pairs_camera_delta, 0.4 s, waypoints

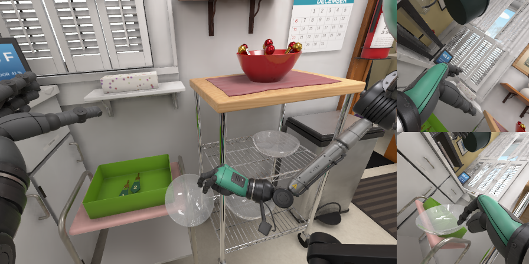R 11 170 571, -71 36 60, -60 -75 -26, 0, tips -5 52 116, 18 33 117, 7 51 125, -11 43 56, -22 41 51. L -210 -54 283, 33 -53 78, 90 43 -9, 96, tips 15 12 123, 21 -106 124, 4 -106 125, -13 -107 122, -28 -104 102. Camera 1063, -6 -89 -45

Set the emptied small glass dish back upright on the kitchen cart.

R: position x=+101 y=+16 z=-21 rotation rx=-0.2 ry=-0.8 rz=+0.0 thumb thumb_x=+23 thumb_y=+22 thumb_z=-11 index index_x=+1 index_y=+1 index_z=+1 middle middle_x=-4 middle_y=-19 middle_z=-12 ring ring_x=+0 ring_y=+0 ring_z=+0 little little_x=+1 little_y=+0 little_z=+0 | L: position x=+0 y=+0 z=+0
